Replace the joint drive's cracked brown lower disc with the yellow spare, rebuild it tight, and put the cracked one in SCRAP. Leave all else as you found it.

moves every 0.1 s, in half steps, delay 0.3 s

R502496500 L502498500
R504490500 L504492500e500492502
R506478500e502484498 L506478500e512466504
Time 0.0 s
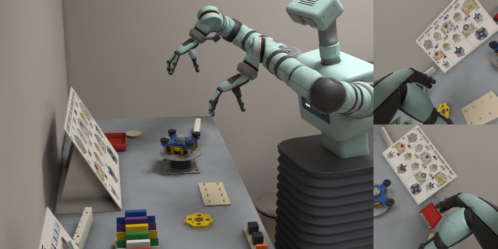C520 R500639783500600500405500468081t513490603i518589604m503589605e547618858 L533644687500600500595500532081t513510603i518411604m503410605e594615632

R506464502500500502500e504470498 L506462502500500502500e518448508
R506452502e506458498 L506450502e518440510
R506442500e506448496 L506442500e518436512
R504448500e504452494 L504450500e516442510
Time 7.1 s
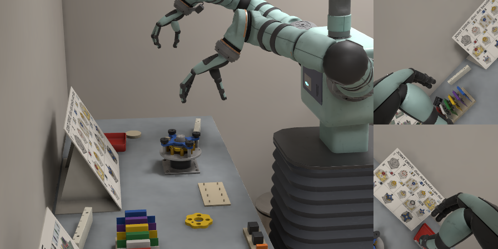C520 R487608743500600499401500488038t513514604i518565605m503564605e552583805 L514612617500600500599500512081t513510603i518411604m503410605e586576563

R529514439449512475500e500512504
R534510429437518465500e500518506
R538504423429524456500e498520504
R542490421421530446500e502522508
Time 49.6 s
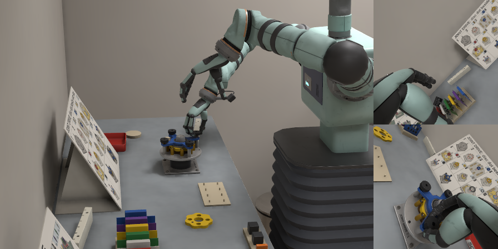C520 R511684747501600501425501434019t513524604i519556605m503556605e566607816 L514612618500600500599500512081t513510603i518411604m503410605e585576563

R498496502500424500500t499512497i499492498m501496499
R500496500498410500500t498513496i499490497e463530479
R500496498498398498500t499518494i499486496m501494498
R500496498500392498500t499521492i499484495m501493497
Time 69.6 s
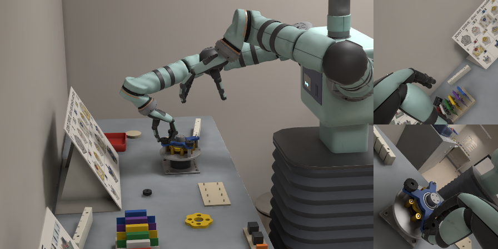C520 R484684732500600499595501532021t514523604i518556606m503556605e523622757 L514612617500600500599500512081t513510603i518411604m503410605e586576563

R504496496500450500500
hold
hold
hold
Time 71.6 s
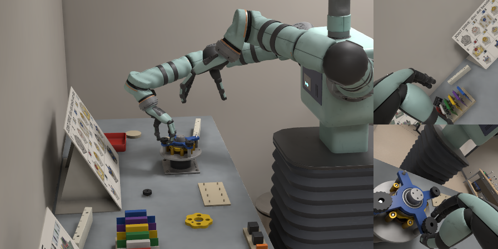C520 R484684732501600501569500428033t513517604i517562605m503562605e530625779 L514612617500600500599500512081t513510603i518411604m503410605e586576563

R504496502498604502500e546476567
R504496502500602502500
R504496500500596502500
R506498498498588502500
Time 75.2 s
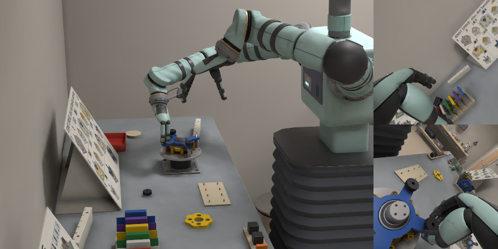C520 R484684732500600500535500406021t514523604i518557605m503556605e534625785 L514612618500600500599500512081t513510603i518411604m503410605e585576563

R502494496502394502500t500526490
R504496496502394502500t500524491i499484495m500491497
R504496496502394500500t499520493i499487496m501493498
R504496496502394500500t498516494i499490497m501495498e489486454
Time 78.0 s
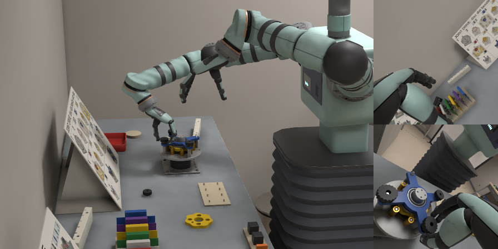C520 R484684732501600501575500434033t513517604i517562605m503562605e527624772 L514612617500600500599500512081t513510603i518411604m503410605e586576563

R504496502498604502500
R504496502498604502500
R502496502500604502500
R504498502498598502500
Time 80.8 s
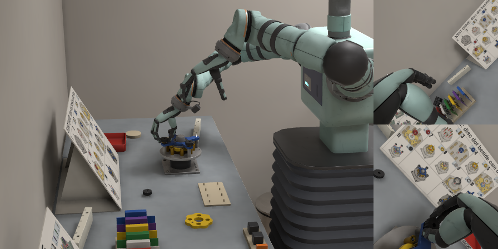C520 R485684732501600501405501469019t515525604i517556605m504556605e545623800 L514612617500600500599500512081t513510603i518411604m503410605e586576563

R498496502500406500500t498516495i502488497m500494499
R498496502500404500500t497511497i500492498m500496499
R498496500498400500500t497507498i500495499m500497499
R498496500498396498500t497505498i500496499m501498499
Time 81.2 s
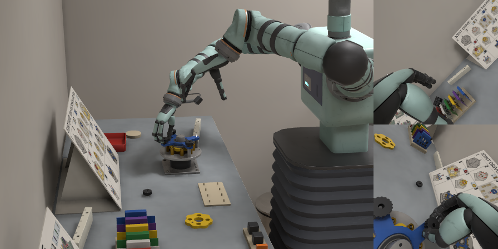C520 R485684732500600502458502409020t514523604i518556605m503556605e544617801 L514612617499600500599500512081t513510603i518411604m503410605e585576563

R500496500498394498500t498508498i500495499m501497499
R500496498498394500500t498514496i499491497m500494498
R500496496500394500500t500523492i499485495m500491497
R500496496502394500500t502531486i499479492m500488495
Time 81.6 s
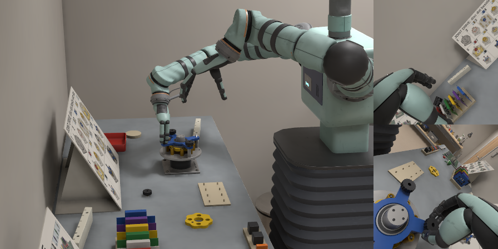C520 R484684732500600500535500406022t513523604i518557605m504557605e537624790 L514612618500600500599500512081t513510603i518411604m503410605e585576563

R500496496502394500500m501489496
R502496496502394500500m501489496
R502494496502394500500t501528488i498481493
R504494496502394502500t501526490i497484494m500490496
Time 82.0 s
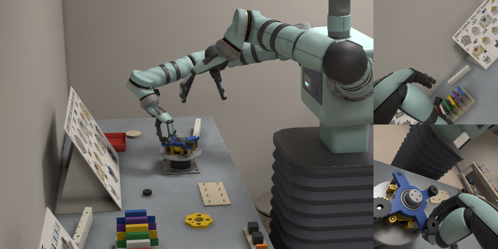C520 R484684732500600499587500451019t514524604i519555605m503556605e527625770 L514612618500600500599500512081t513510603i518411604m503410605e585576563

R504496496500394502500t500521492i497486495m500492497e491488458
R504496496500394500500t499517495i498489497m500494498e491476474
R504494496502394500500t498513497i500491498m501495499e494474492
R504496496502394500500t498511497i500492498m501496499e496482508
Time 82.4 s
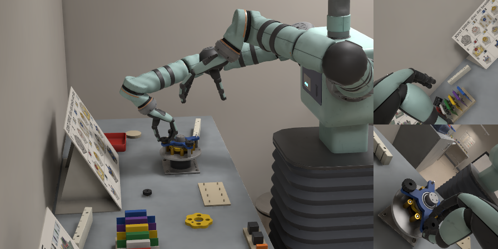C520 R484684732500600499596500528020t514524604i518556605m503556605e523623758 L513612617500600500599500512081t513510603i518411604m503410605e586576563

R504496498500422500500t498510497i499493498
R504496498500466500500t497508498i499494499m500496499
Rt498511497i499492498m500495498
R504496498500498500500t498516495i499489497m500494498
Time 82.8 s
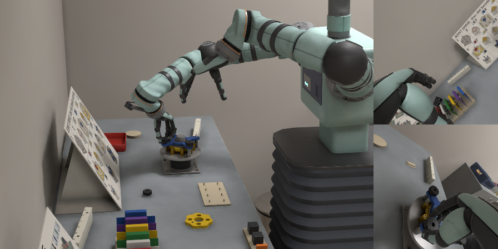C520 R484684732500600500554500584021t514523604i518557605m503556605e523619759 L514612617500600500599500512081t513510603i518411604m503410605e586576563

hold
hold
R504496498500502500500t499507498i500495499m500497499
R504496498500506500500t500499500i501500500m501500500
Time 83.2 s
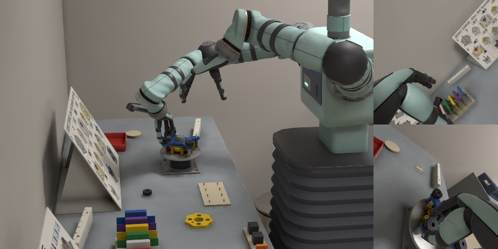C520 R484684732500600500551500586021t514523604i518557605m503556605e523619760 L513612617500600500599500512081t513510603i518411604m503410605e586576563

R504496498500518500500t500499500i500501500m500501500
R504496498500534500500t500498500i500502500m500502500
R502496500500558500500t500498500i499502500m500502500
R502498502500586500500t500497500i499503500m500504500
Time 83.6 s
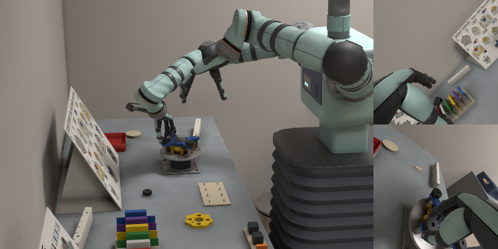C520 R484684732500600500559500580024t514522604i519559606m503557605e522619759 L514612617500600500599500512081t513510603i518411604m503410605e586576563

R502498502500600502500t499496500i499503500m500504500
R502496502500604502500i500502500
R502496504498604500500
R502496504498604500500e515528550
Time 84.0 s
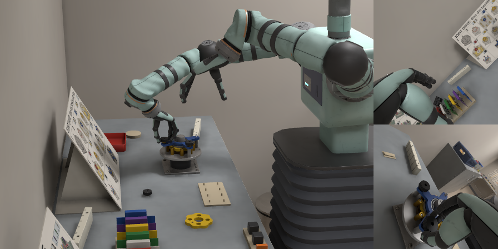C520 R484684731500600500596500527031t514518604i518562606m503562605e522618756 L514612617500600500599500512081t513510603i518411604m503410605e586576563

R504498504500604500500e526546571
R504498506498604500500
R502498504498604500500
R502496502498604500500
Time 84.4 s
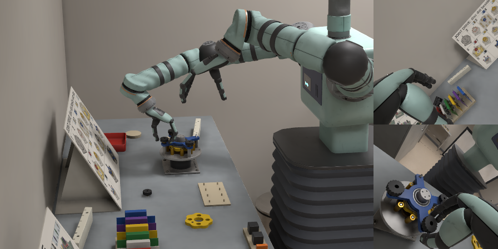C520 R484684731500600501591500459033t513517604i518562606m503562605e525622767 L514612617499600500599501512081t513510603i518411604m503410605e586576563

R504496502498604502500
R504496502498604502500
R504496502498604502500
R502496502500604502500
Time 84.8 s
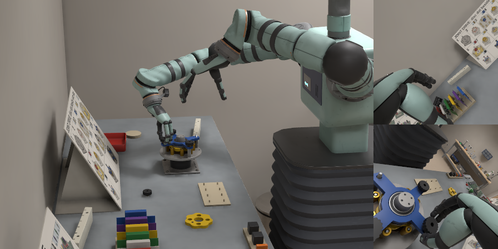C520 R484684732500600501534501406033t513517604i518562606m503562605e535624787 L514612617500600500599500512081t513510603i518411604m503410605e586576563

R502496502500600502500
R504496500498592502500
R508496496498586502500
R508496496498590502500e512524506
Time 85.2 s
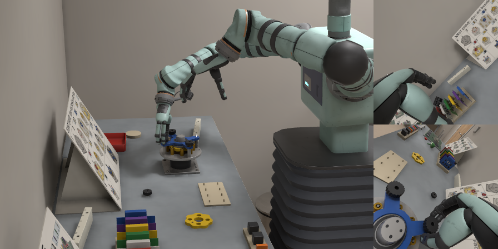C520 R484684732501600502457502410033t513517604i518562606m503562605e544618800 L514612618500600500599500512081t513510603i518411604m503410605e586576563

R504496498500598502500e506548494
R500496500500602504500
R500494498502604504500
R500494498502606502500
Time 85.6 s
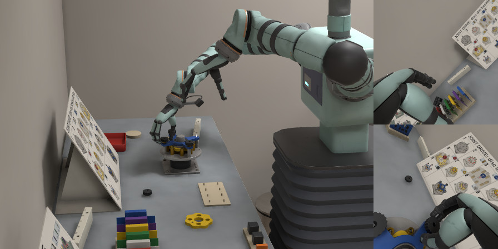C520 R485684732502600500409502459033t513517604i518562606m503562605e546621801 L514612617500600500599500512081t513510603i518411604m503410605e585576563

R500494498504596502500
R502494498504556502500
hold
hold
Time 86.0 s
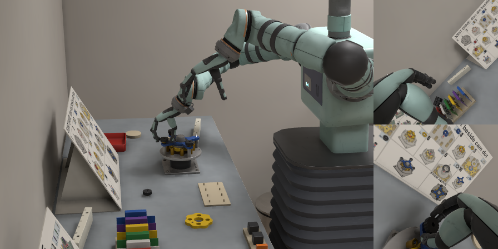C520 R484684732501600499408501539033t513517604i518562606m503562605e540629791 L513612617500600500599500512081t513510603i518411604m503410605e585576563

hold
hold
Rt500504500i500495500m500496500
Rt500505500i500494500m500495500
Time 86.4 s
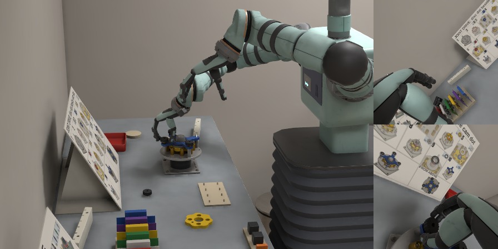C520 R484684732500600500409500542033t513517604i518562606m503562605e539630789 L514612617500600500599500512081t513510603i518411604m503410605e586576563

R502498500500496500500i500494500m500495500
R502498500500488500500t499500500i500498500m500499500
R502498502500474502500t501514496i499489497m500496498
R504498502500458502500t503531487i499477491m501490496
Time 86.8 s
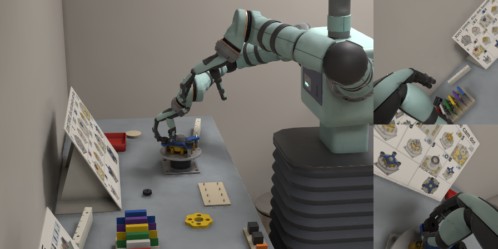C520 R484684732500600500408500540025t513521604i518558606m503558605e539630789 L514612617500600500599500512081t513510603i518411604m503410605e585576563

R504496502500432500500t506542476i499470485m501485494
R502496502500406498500t505539478m501487494e529460549
R502496502498396500500t504537480i498472487m501486495
R502496502498396500500t503533484i499475490m501488496
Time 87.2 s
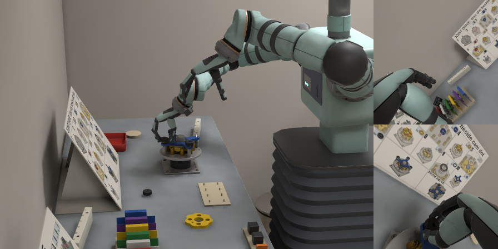C520 R484684732500600500400500508019t514524603i519556605m503556604e543628795 L514612617500600500599500512081t513510603i518411604m503410605e586576563

R502496502498400500500t502528488i499479492m500490497
R500496502498406500500t501521493i499484495m500493498
R498496502500408500500t500513496i500488496m500495498
R498496502500404500500t499509498i501491498m501497499
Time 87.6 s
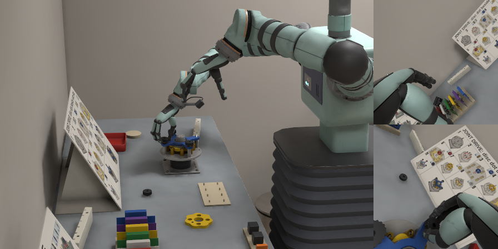C520 R485684732501600501429501429019t514524604i517556605m503556605e546618802 L514612617500600500599500512081t513510603i518411604m503410605e586576563

R498496500498398500500t498506499i500494499m501499500
R500496500496396500500t497505499
R500496500498394500500t498509498i499493498m500498499
R500496498500394500500
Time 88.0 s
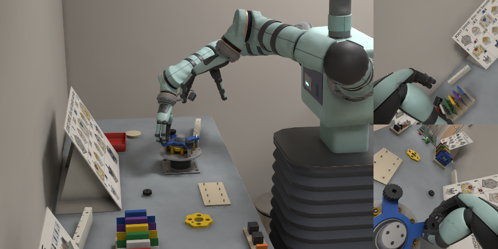C520 R484684732500600501486501401021t514522604i518556606m503556605e542621797 L514612617499600500599501512081t513510603i518411604m503410605e586576563

R500496498500394500500i500492498
R500496498502394500500t498512497i500490497m500497499
R500496496502394500500t498515496i499488497m501496499
R502496496502394500500t498515495i499488496
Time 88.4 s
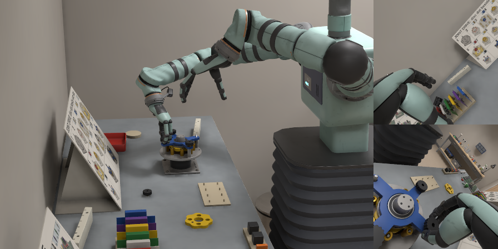C520 R484684732500600499561500421021t514522604i518556606m503556605e531625780 L514612618500600500599500512081t513510603i518411604m503410605e585576563

R502496496502394500500
R502496496502394500500t499514496i499489497
R502496496502394502500e489488458
R504496496502394502500t499516495i499488496m500495498e492476480
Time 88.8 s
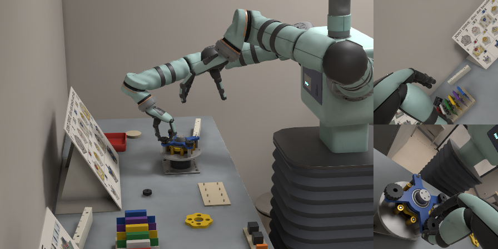C520 R484684732500600499600500498020t513523604i519556605m504556605e524624761 L514612617500600500599500512081t513510603i518411604m503410605e586576563

R504494498502394500500e494474494
R504496498500394500500t498515495e496482508
R504496498500422500500
R504494498500466500500t499517495i498487496
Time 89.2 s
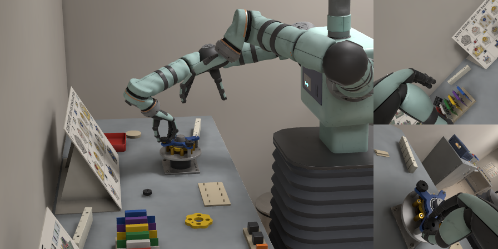C520 R484684732500600500577500563020t514523604i519556605m504556605e523620757 L514612617500600500599500512081t513510603i518411604m503410605e586576563

Rt499518494i498486496m500494498
R504496498500498500500t500519494
hold
Rt499517495i499487496
